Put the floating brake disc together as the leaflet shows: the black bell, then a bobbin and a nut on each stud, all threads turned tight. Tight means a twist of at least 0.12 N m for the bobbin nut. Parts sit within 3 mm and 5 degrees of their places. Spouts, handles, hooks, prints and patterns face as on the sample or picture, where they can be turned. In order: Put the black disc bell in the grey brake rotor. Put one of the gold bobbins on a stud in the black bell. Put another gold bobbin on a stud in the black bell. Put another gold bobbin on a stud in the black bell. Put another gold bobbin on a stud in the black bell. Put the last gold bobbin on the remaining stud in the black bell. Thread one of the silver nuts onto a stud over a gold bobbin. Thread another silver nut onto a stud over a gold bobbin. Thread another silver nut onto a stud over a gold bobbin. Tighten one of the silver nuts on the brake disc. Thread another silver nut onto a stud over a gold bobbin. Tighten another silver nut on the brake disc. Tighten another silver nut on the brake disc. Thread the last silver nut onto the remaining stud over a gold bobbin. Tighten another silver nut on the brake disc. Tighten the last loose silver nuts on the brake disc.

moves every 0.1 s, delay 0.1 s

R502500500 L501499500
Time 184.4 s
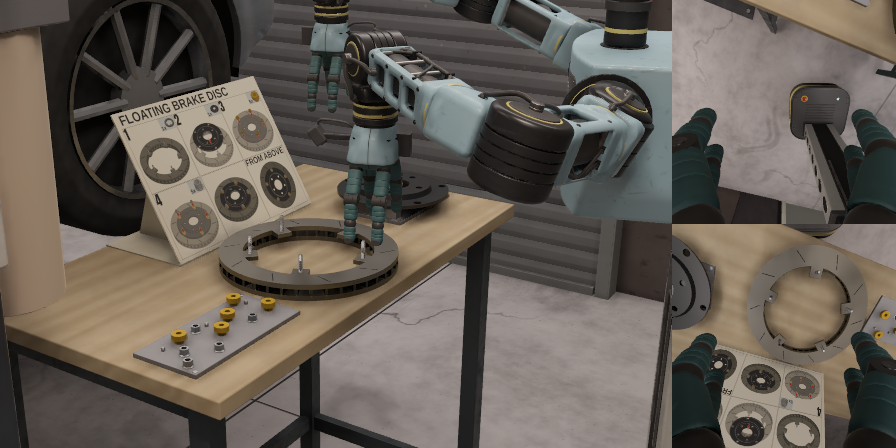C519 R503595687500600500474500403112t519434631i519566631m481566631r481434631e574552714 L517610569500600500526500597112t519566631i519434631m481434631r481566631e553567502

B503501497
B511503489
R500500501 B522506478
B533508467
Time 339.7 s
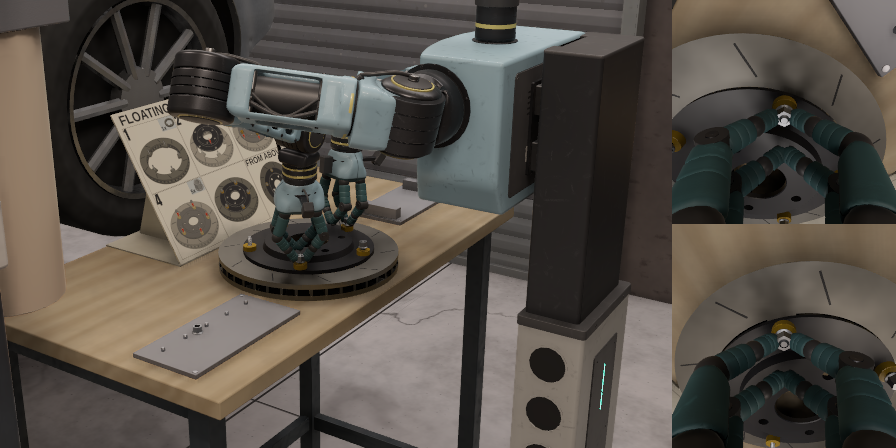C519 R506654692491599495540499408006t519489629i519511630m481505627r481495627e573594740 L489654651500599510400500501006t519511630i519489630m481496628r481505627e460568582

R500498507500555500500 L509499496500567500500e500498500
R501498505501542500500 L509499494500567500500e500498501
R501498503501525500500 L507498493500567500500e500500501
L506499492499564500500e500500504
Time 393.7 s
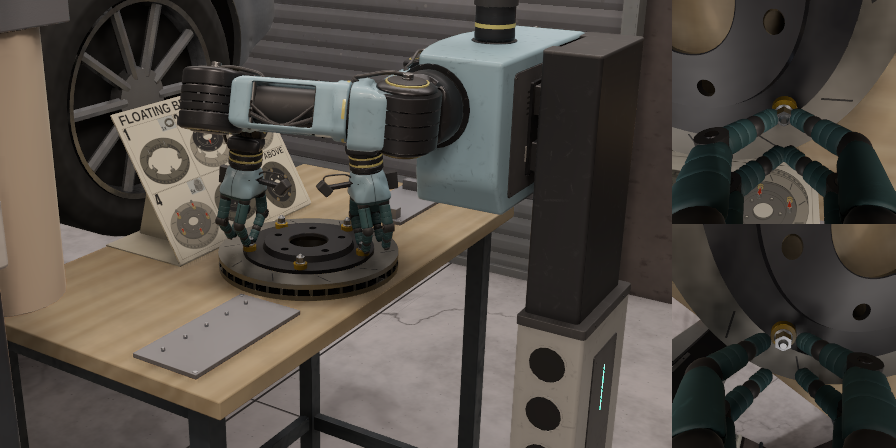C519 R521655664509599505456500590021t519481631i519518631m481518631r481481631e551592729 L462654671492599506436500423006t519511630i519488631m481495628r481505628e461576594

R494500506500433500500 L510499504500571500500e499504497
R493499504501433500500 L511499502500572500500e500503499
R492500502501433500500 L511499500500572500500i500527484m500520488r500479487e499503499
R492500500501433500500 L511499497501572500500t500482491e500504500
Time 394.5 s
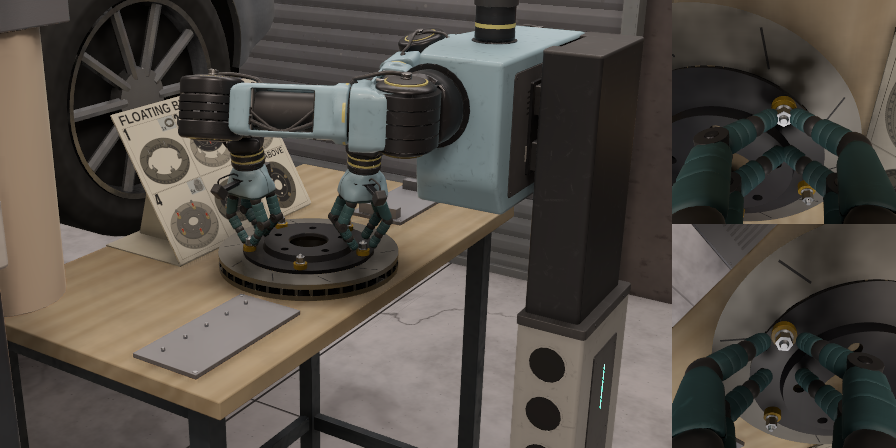C519 R515655666495599509414500449021t519481631i519518631m481518631r481481631e549583729 L469654671508599507436500577007t519511630i519488631m481495628r481505629e461578594

R498500497501475500500 L503499496500526500500
hold
hold
hold
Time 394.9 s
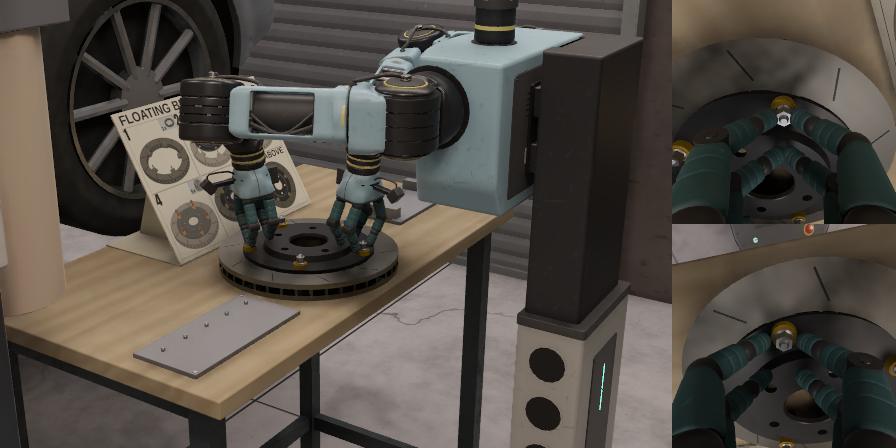C519 R514655665492599507433500426021t519481631i519518631m481518631r481481631e549582728 L470654669510599504463500593007t519511630i519488631m481495628r481505629e461579594

hold
R501499500500501500500t500504500i500495500m500496500r500504500 L501499499500499500500t500491497i500514494m500510495r500490495
L501499499500496501500t500501500i500499500m500499500r500499500
R501498500499502500500t500504500m500496500r500504500 L500499501500488501500t500502500i500498500m500498500r500502500
R501499499499503500500t500504500i500495500m500496500r500504500 L499499502500478500500t500504500i500496500m500496500r500504500
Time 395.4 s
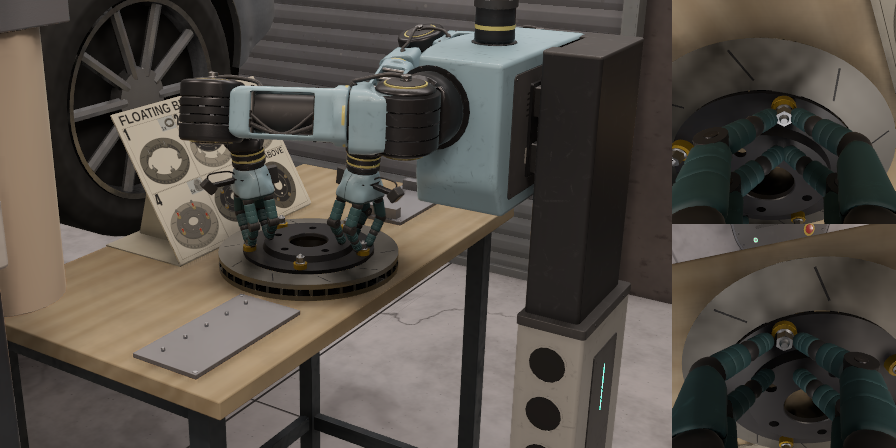C519 R514655665492599507432500427014t519485631i519515631m481515631r481484631e549582729 L470654670509599504458500591010t519513631i519487631m481493629r481506629e461578594

R501499499500504500500t500504500m500496500r500504500 L497499504500460500500i500496500r500504500e500497499
R502500500500506500500t500504500i500500499m500496500r500504500 L495499505500444500500e500496500
R503500501500515500500t500505498i500491496m500493497r500508497 L493499505500434500500i500499500m500496501r500504501e500495501
R504500502500526500500t500517492i500474486m500476487r500524487 L492500504500431500500t500501500m500495501r500505501e500497501
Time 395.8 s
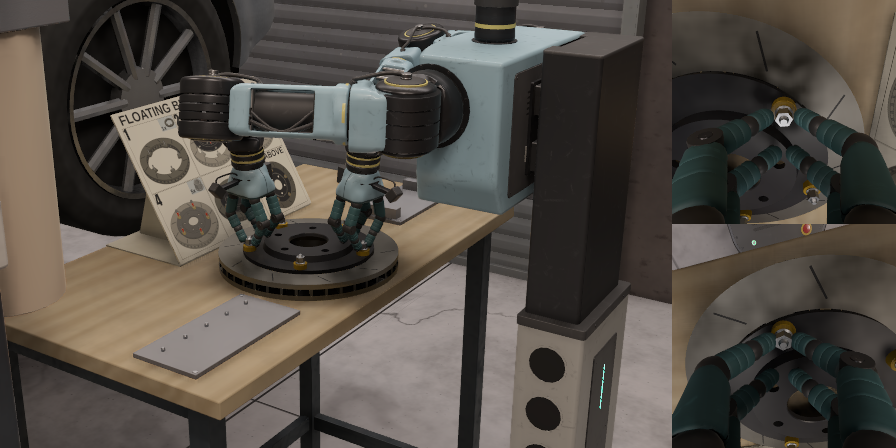C519 R514654666493599507425500433010t519487631i519513631m481510630r481489630e549582729 L468654671505599509414500550017t519516631i519483631m481490629r481510629e461577593

R506500503500541500500t500526484i500461473m500465474r500535474 L491499502500430500500m500494502r500506501e500497501
R508499502500554500500m500470477r500530477 L491500500500429500500i500499500r500505501e501496502
R510499502500562500500i500463474m500471479r500529479 L491499497500429500500t499501500m500496501e501495504
R510499500500565500500t500524486i500462474 L492499495500429500500r500502501
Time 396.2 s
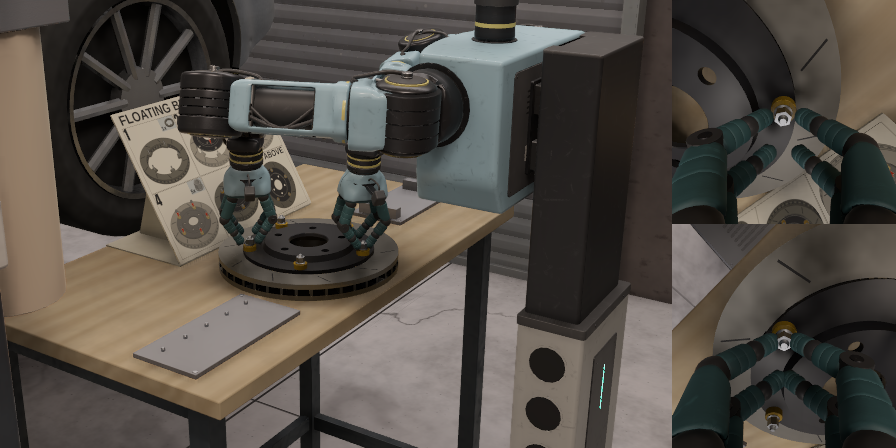C519 R516655667499599510401500487006t519489630i519511630m481505627r481495627e550586728 L464654672497599510406500466018t519517631i519483631m481485631r481516630e461576594

R510499498500566500500t500525486i500462473m500471479r500529479 L493499493500429500500
R510499496500566500500m500471478r500529478 L495500492500429500500
R509499495500566500500 L497500491500429501500e501499504
R508499493500566500500 L498499490500430501500e501499504
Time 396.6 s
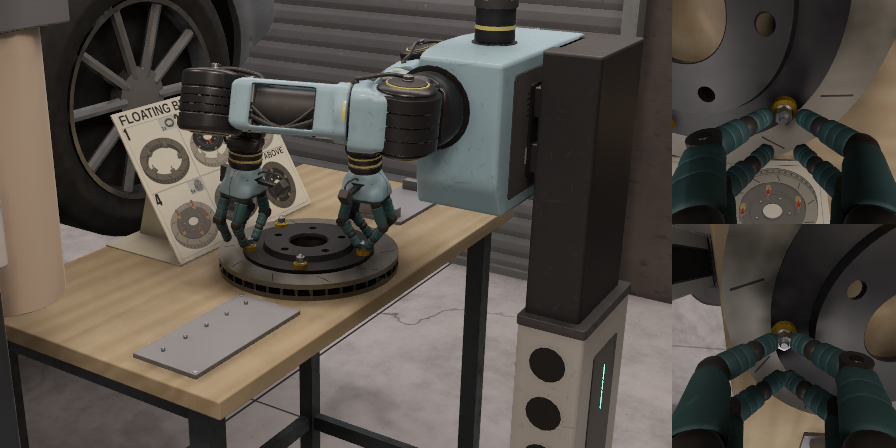C519 R520655666507599508423500564006t519489630i519511630m481505627r481495627e551590728 L462654669491599504467500406019t518517631i519482631m481483631r481517631e461575595

R506499492500566500500 L501499489500430500500e501499504
R505499491499566500500 L503500489500429500500e501500504
R503499490499566500500t500524486i500463474m500472480r500528480e505507502 L505500490500429500500e501500504
R501499490500565500500e507515501 L507499492500429500500e502501504
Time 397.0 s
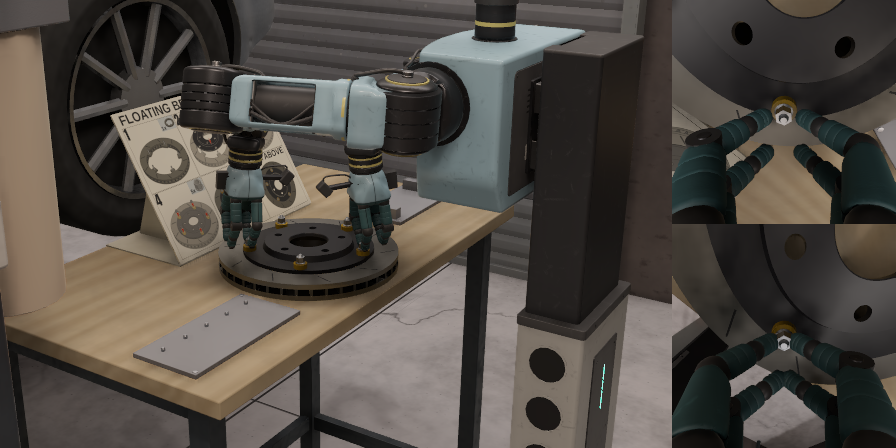C519 R521655662511599500495500600006t519489630i519511630m481505627r481495628e553594729 L462654665491599495551500414019t518517631i519482631m481483631r481517631e462575596

R499499490500565500500e507517500 L508499493500430500500e501502503
R497499491500566500500 L509499495500432500500e500504501
R496499492500566501500e505507501 L509499496500443500500e500503501
R494499493500566501500e507513500 L507499498500457500500e500502501
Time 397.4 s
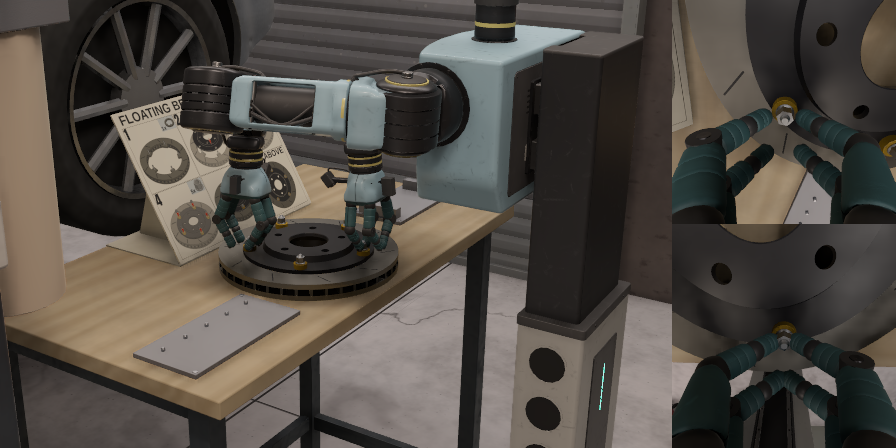C519 R520655659508599493569500572006t519489630i519511630m481505628r481495628e555599728 L465654663498599490598500479019t518517631i519482631m481483631r481517631e462575596

R493499495500566500500 L505499499500475500500
R492499497499566500500
R492499498500566500500 L502500499500497500500
R492499500500565500500 L501500499
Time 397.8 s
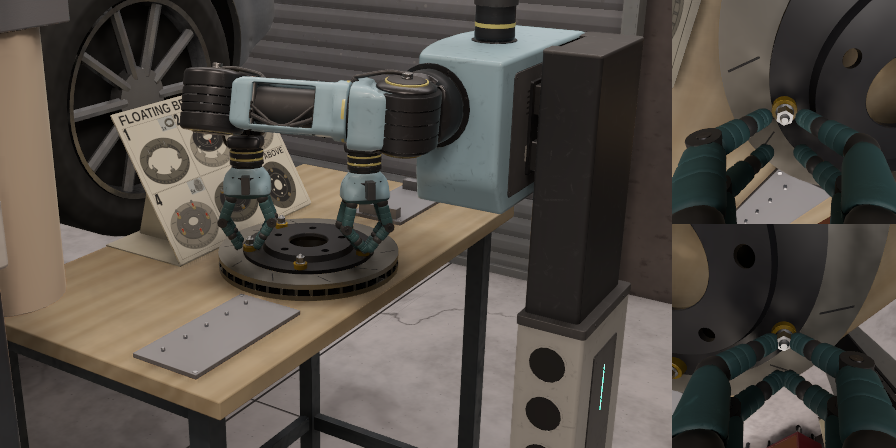C519 R517655658500599489600500499006t518489630i519511630m481505628r481495628e558605728 L466654663500599490600500502019t518517631i519482631m481483631r481517631e462576596

R493499501500560500500
R494499502500552501500
R496499502500542501500
R497499502500533500500
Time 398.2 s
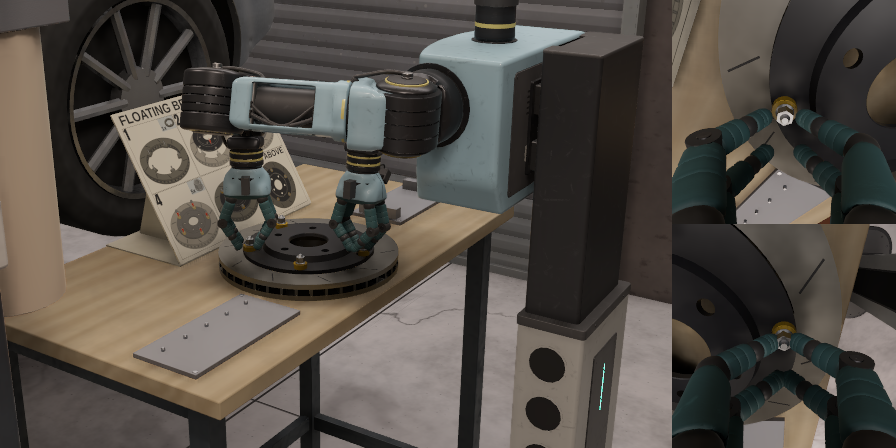C519 R514655659493599492578500437006t518489630i519511630m481505628r481495628e559609727 L466654663500599490600500501019t518517631i519482631m481483631r481517631e462576596

R498499502500524500500
R499499501500517500500
hold
R500499500500504500500
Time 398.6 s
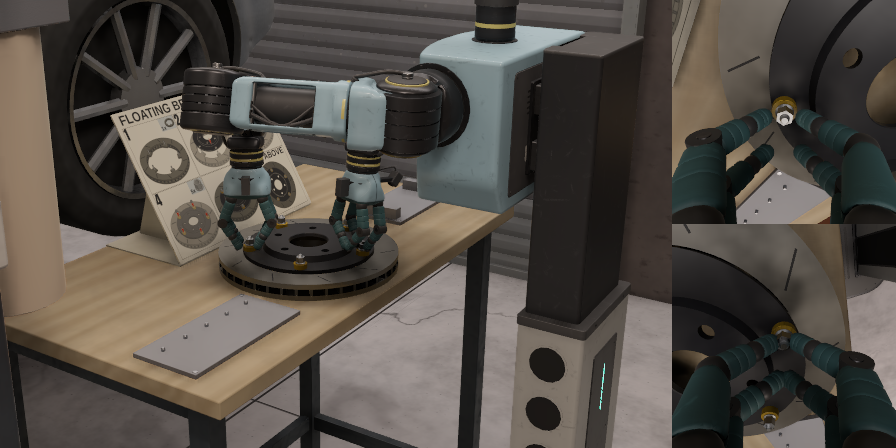C519 R513655660492599493561500421007t518489630i519511630m481505628r481495628e560610726 L466654663500599490600500501019t518517631i519482631m481483631r481517631e462576596

hold
hold
Rt501513494i500479490m500484491r500516491 Lt500495500i500505500m500504500r500495500
R501498499t501500500i500499500m500501500r500501500 L501499500500502500500
Rt500498500i500502500m500502500r500498500 L501499500500504500500t500495500i500505500r500495500
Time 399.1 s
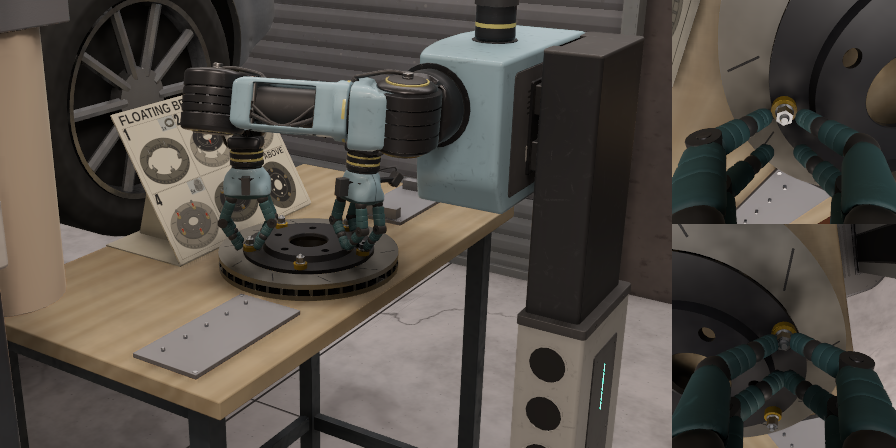C519 R513655660492599493560500420007t517489630i519512631m481505628r481495628e560610726 L466654663500599490600500501015t518515631i519484631m481484631r481515631e462576596

R501498499t500496500i500504500m500504500r500496500 L500499500500507500500t500496500i500505500m500504500r500496500
R501495500t500490500i500510500m500511501r500488501 L499500500500514500500t500495498i500508497m500507498r500492497
R502489502t501483500i500516499m500517502r500483502 L497500500500525500500t500483492i500525487m500524488r500476487
R505478509500496500500t501487500i500513500m500517502r500483502 L495500501500541500500t500474484i500537473m500535475r500465474
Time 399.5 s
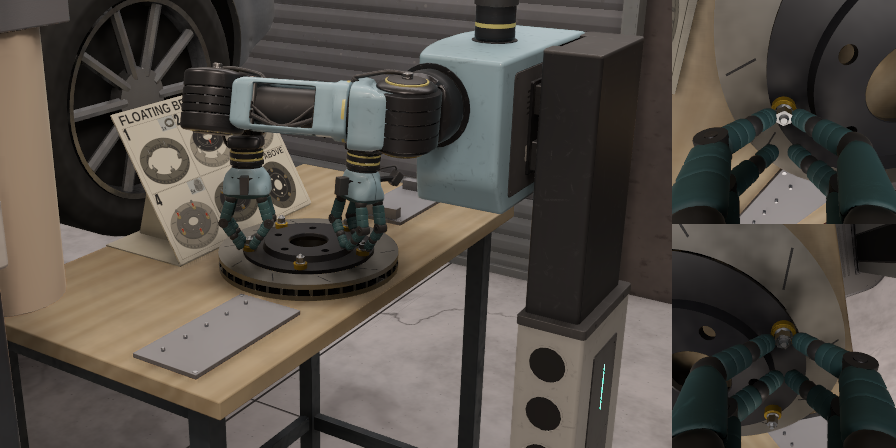C519 R514654659492599493560500420021t518481631i519518631m481512629r481488629e560610726 L465654663499599490599500489009t518512631i519487631m481490630r481509630e462576596

R510468519500491500500t501494500i500507500m500512502r500488502 L493499502500554501500t500476486i500535476m500528480r500472479e501497501
R517460534500484500500m500507501r500493501 L493499504500561501500t500482491i500527484m500520488r500480488
R523457548501478500500m500504501r500496501 L494499506500564500500t500480489i500530481m500523485r500477485
R528460557501474500500 L495499508500565500500t500479488i500532479m500524483r500476483e500499499
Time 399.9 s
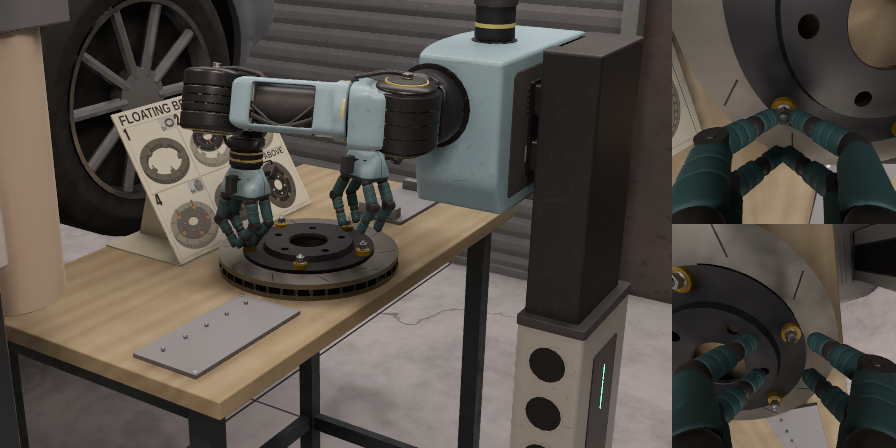C519 R517642668492599492570500428040t519472631i519528631m481526631r481474631e567602734 L463654664493599492572500430006t518511630i519488630m481494628r481504628e462575596

R530468562501471500500 L497499509500565500500r500475483e500498499
R531479563501471499500 L499499509500565500500m500525483e500498500
R531489563501471499500 L501499509500565500500t500478488i500533478m500526482r500474482e499501497
R530495560501472499500 L503499509500565500500t500477487i500534477m500526481r500473481e499502496
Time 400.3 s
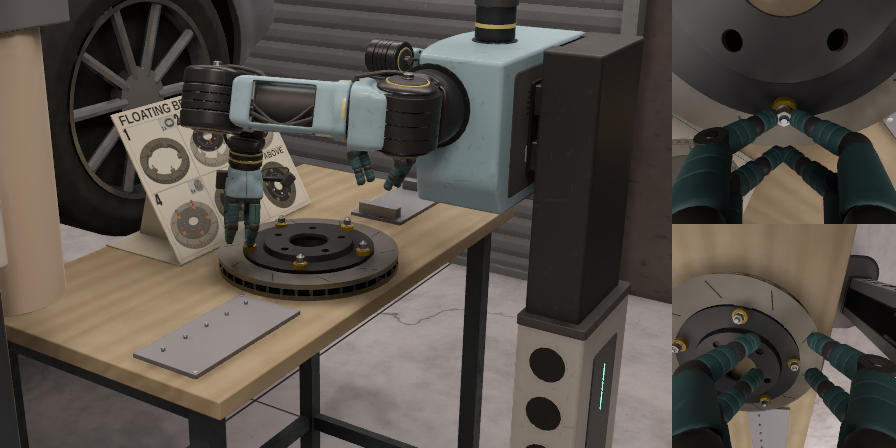C519 R528631690495599490590501456040t519472631i519528631m481527631r481472631e591592743 L461654668490599500499500400006t518511630i519489630m481494628r481504628e462575595

R527499555501475499500 L504499508501565500500m500527481r500473480e499502496
R521500542501481500500 L506499507500565500500e500500499
R515500528501487500500 L508498506500565500500
R508499515 L509498505500565500500
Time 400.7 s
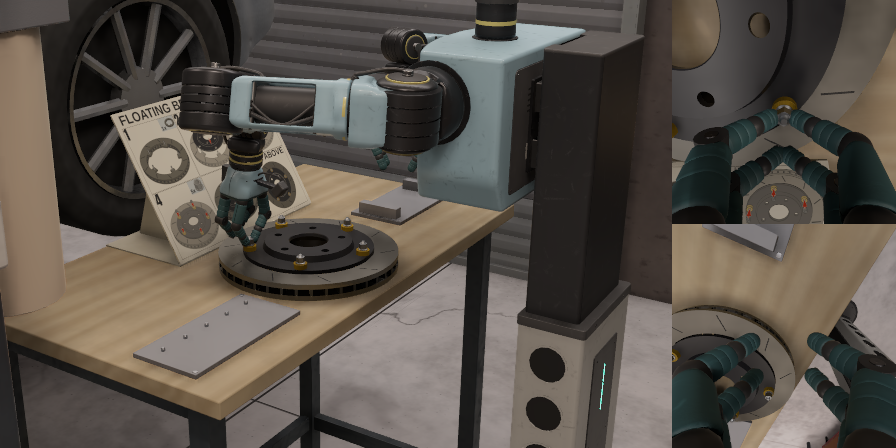C519 R537631708498599489599501484040t519472631i519528631m481527631r481472631e609586743 L463654671493599507427500432006t518511630i519489630m481494628r481504628e461575594

L510499503500565500500
L510499501500565500500e499504499
L510499499500564500500e499502500
L510499497500564500500e500502500
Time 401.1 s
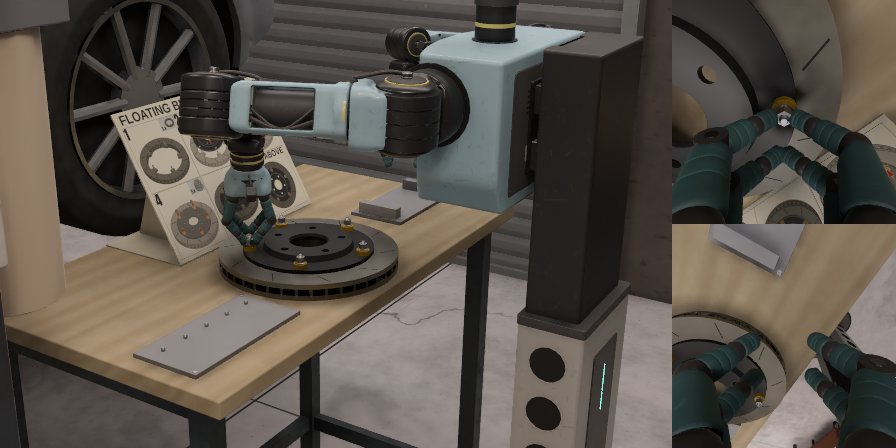C519 R538631710498599490599500487040t519472631i519528631m481527631r481472631e610585743 L466654672501599510400500506006t518511630i519489630m481494628r481504628e461577594

R501500499 L509498495500564500500e500502500
L508498494500560500500
L507499494500553500500
L505499495500542500500
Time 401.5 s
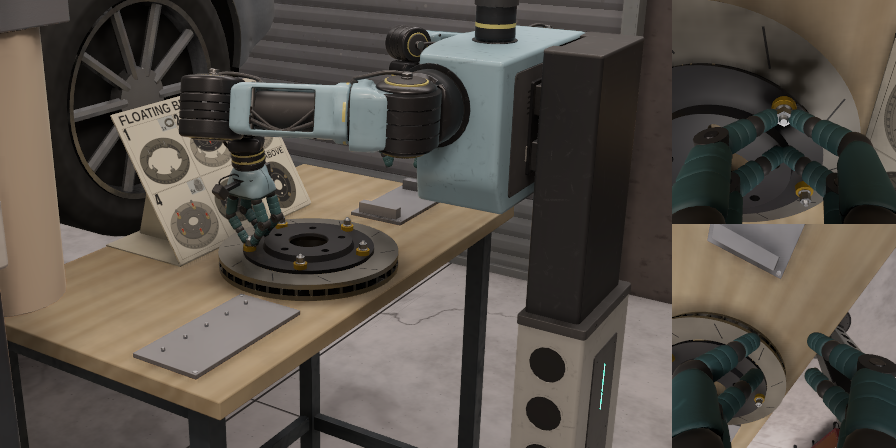C519 R538631711498599490599500487040t519472631i519528631m481527631r481472631e610585743 L469655671508599507432500574006t518511630i519489630m481494628r481504628e461578593

L503499495500533500500
L502499496500524500500
L502499497500517500500
hold
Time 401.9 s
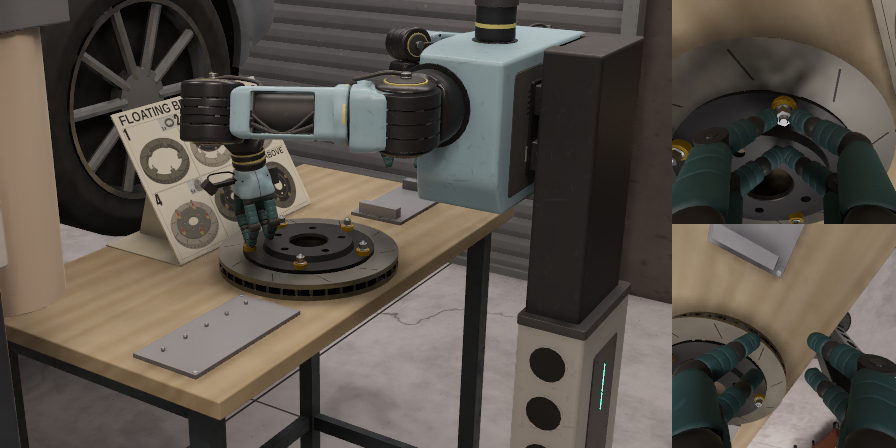C519 R538631710498599490599500487040t519472631i519528631m481527631r481472631e610585743 L470655669510599503466500594006t519511630i519488630m481494628r481504628e461579594

hold
Li500535476
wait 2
Lt499488494i500520490m500515491r500485491
L500498499t499500500i500499500m500501500r500501500
Lt500502500i500498500m500498500r500502500
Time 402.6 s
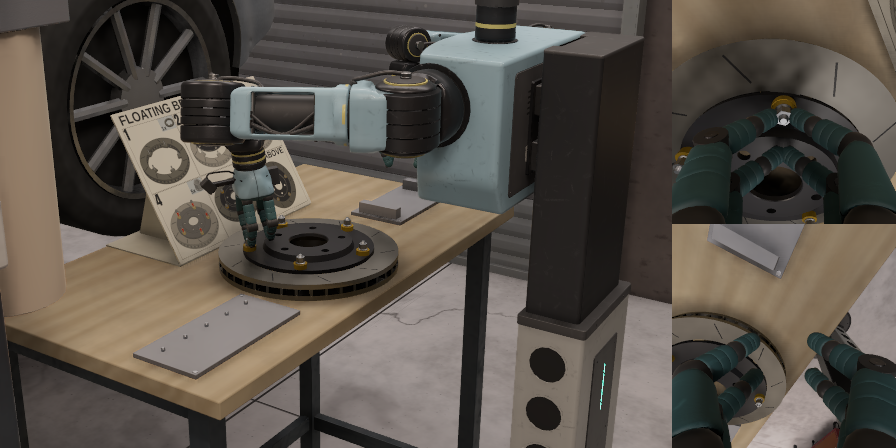C519 R538631710498599490599500487040t519472631i519528631m481527631r481472631e610585743 L470654669510599503470500595008t519512630i519487631m481494628r481505628e461579594

L500497498t500504500i500496500m500496500r500504500
L500493497t500511500i500491500m500488501r500512501
L499485495500498500500t500518500i500484499m500483502r500518502e498491495
L492472485500491500500t499512501i500488500m500484502r500517502e497484482
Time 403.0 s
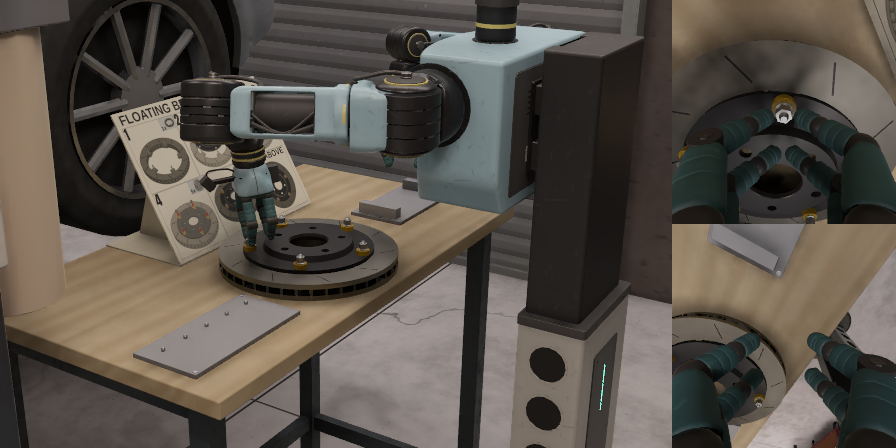C519 R538631711498599490599500487040t519472631i519528631m481527631r481472631e610585743 L470652669510599503470500595026t519522630i519479631m481485629r481515629e461578593

L484460472500482500500m500488502r500512502e496478467
L473453455500470500500m500493501r500507501e497477448
L466453443500461500500e501481437
L462463436500457500500e506487435
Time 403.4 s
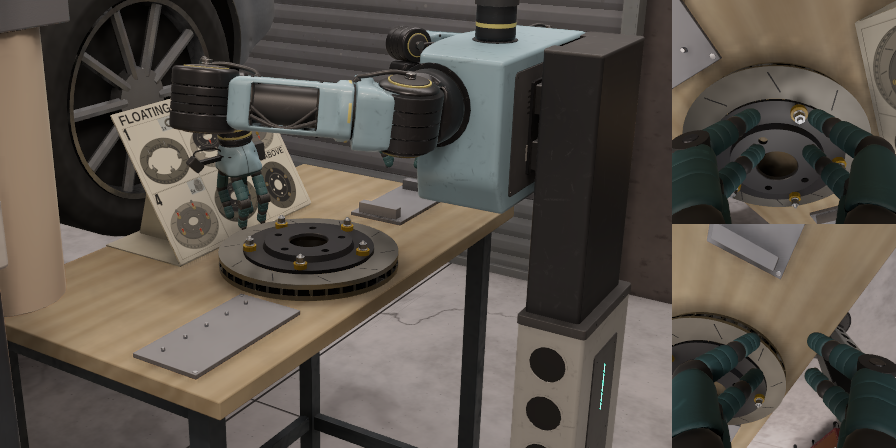C519 R538631711498599490599500487040t519472631i519528631m481527631r481472631e610585743 L461637656508599507441499581040t518528631i519472631m481473631r481527631e460570576

L463476438499459499500e510493441
L471488451499467499500m500499500r500501500
L480495466499477499500
L489499481499487500500
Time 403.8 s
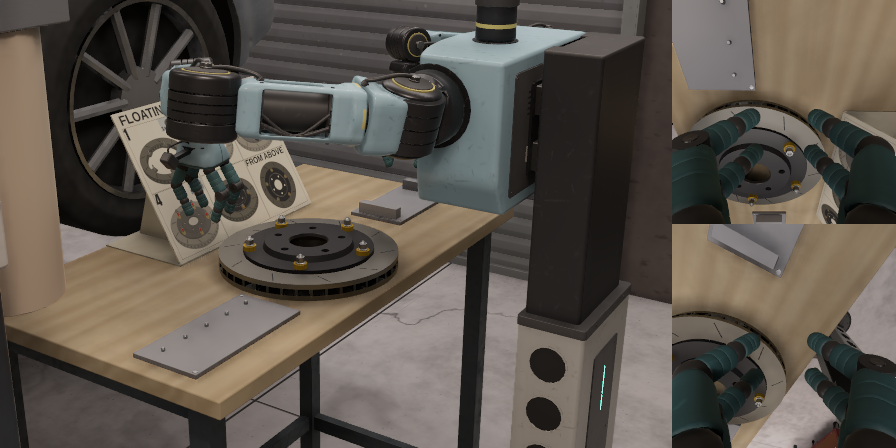C519 R538631710498599490599500487040t519472631i519528631m481527631r481472631e610585743 L450631638506599510413500549040t518528631i519472631m481472631r481527631e463569558

hold
hold
hold
L504499506500498500500t500495500i500505500m500505500r500495500
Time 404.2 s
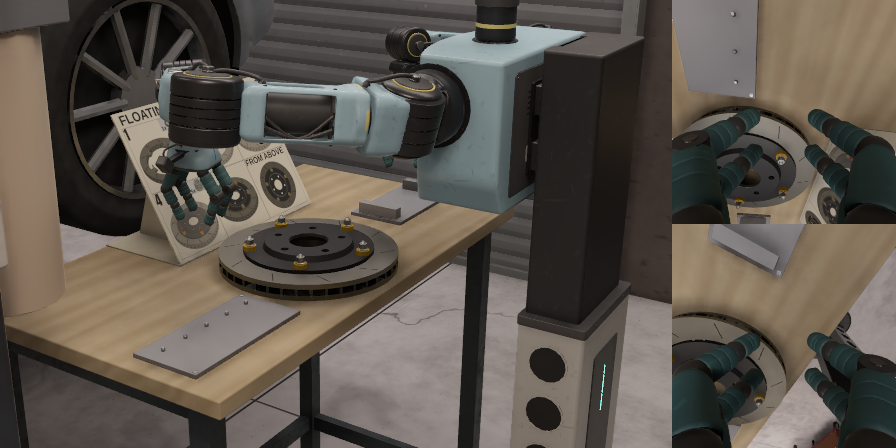C519 R538631710498599490599500487040t519472631i519528631m481527631r481472631e610585743 L449631636505599509411500545040t518528631i519472631m481472631r481528631e464569556

L508499515500494500500
L515499530500488500500t500495500
L521500544500483500500t500495500i500505500m500505500r500495500
L527501556500479500500t500495500i500504500m500505500r500495500e492491552
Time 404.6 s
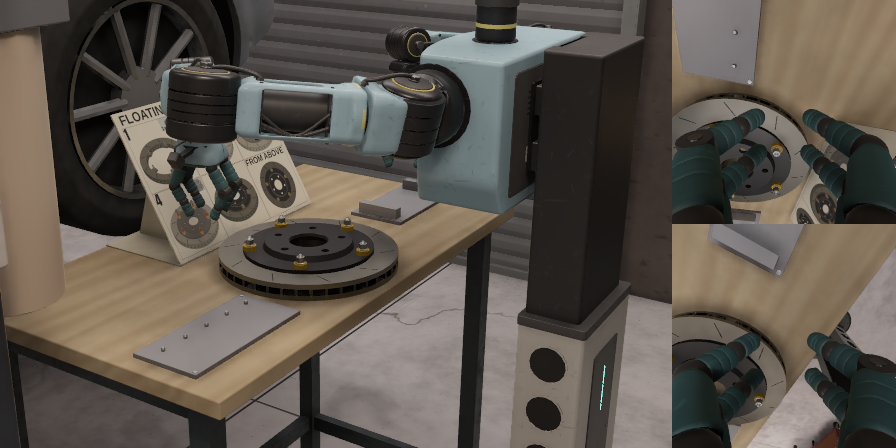C519 R538631710498599490599500487040t519472631i519528631m481527631r481472631e610585743 L453631645504599510406500533029t518522631i519477631m481477631r481523631e461568564

L530502561500477500500i500504500
L529509559501478500500t500496499i500506499m500506499r500494499
L526518552501480500500t500489496i500516494m500516494r500484494
L519530537501486500500t501500500i500501500m500501500r500500501
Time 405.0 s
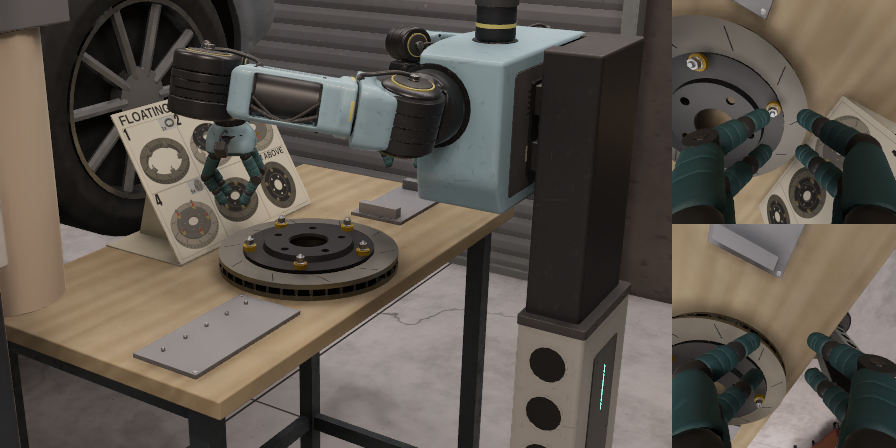C519 R538631711498599490599500487040t519472631i519528631m481527631r481472631e610585743 L463634666501600510400501507016t518516630i519484630m481484630r481515630e460567585

L512540522501491501500t500503501m500497501r500503501
L505544509t500506502i500493503e501518516
L502542502e501516511
L500533499
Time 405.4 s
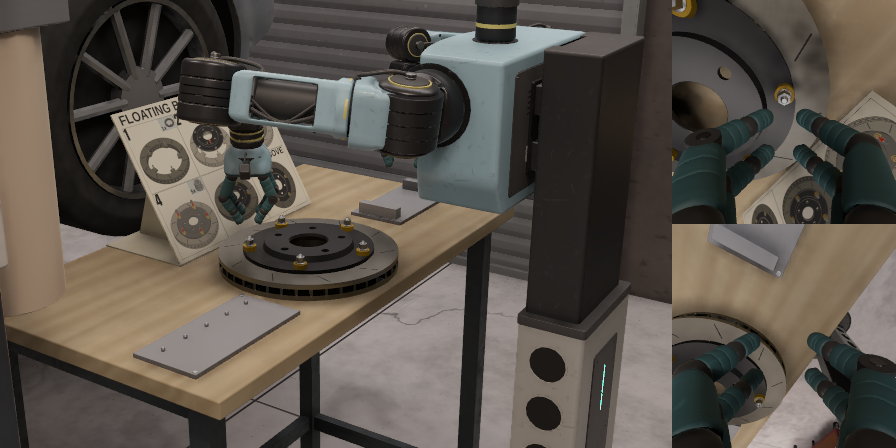C519 R538631711498599490599500487040t519472631i519528631m481527631r481472631e610585743 L466648672500600510400500499020t518518631i519482631m481482631r481518631e461573593

L501523498
L500511498
L500504498
hold
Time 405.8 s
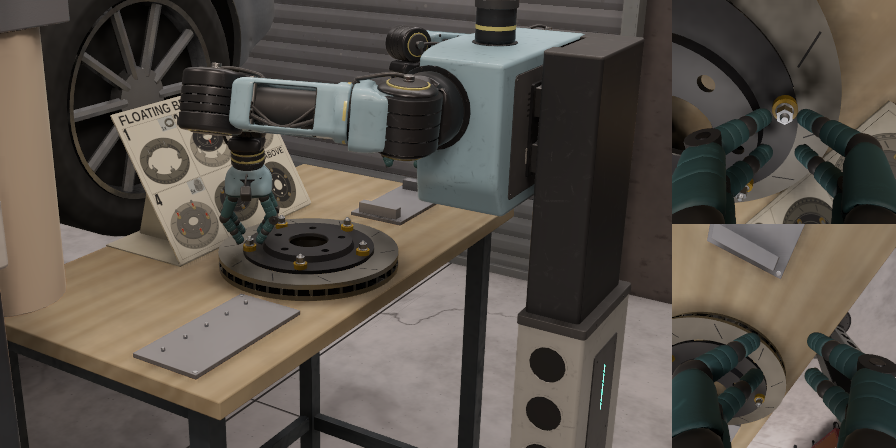C519 R538631711498599490599500487040t519472631i519528631m481527631r481472631e610586743 L466654672500599510400500499020t518519631i519482631m481482631r481518631e461575594

hold
Lt500495500i500505500m500504500r500496500
hold
Li500505500m500504500r500496500
Lt500495500i500505500m500504500r500496500
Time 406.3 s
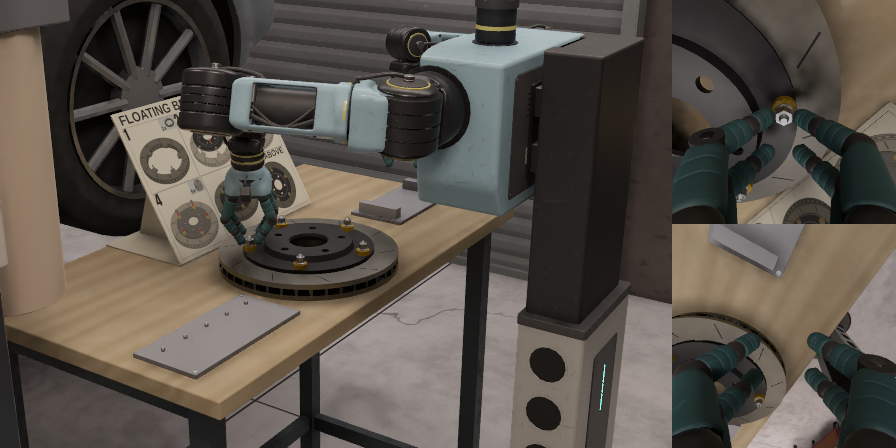C519 R538631711498599490599500487040t519472631i519528631m481527631r481472631e610586743 L466654672500599510400500499012t518514631i519486631m481485631r481515631e461575594

L501500499500501500500i500504500m500504500r500496500
L501500499500503500500t500499500i500501500m500502500r500498500
L502500499500508500500t500489494i500518491m500516492r500484492
L503500498500514500500t500479488i500533479m500530481r500470481
L503499498500518500500t500475485i500538474m500533477r500467477
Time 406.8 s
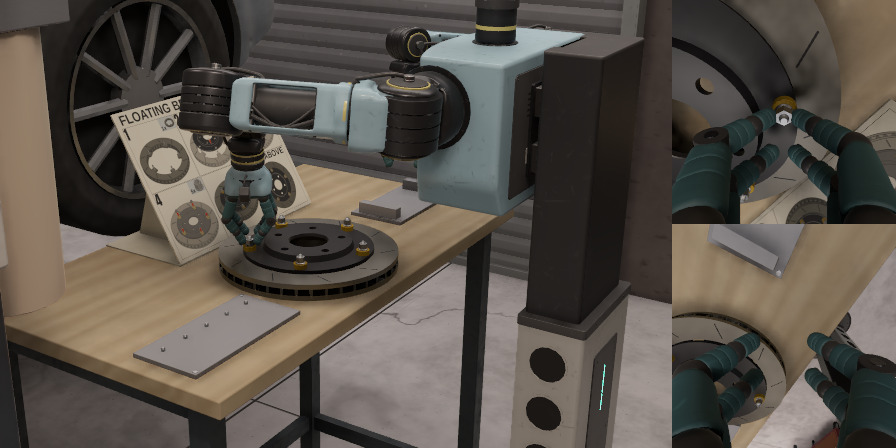C519 R538631711498599490599500487040t519472631i519528631m481527631r481472631e610586743 L466654672500599510400500505008t519512630i519488631m481493628r481507628e461576594

L503499498500519500500t500475485i500537473
L503499498500515500500t500474484i500539470m500530477r500470477
L503499498500511500500
Lm500530476r500470476
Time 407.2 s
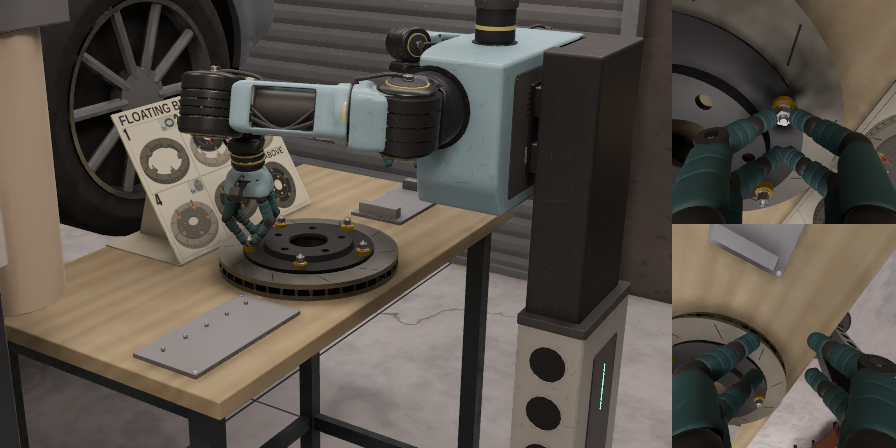C519 R538631711498599490599500487040t519472631i519528631m481527631r481472631e610586743 L467655672503599510403500526006t520511630i519488631m481495627r481505627e461577594

L501499498500503500500
hold
Lt498474484i500540469
hold
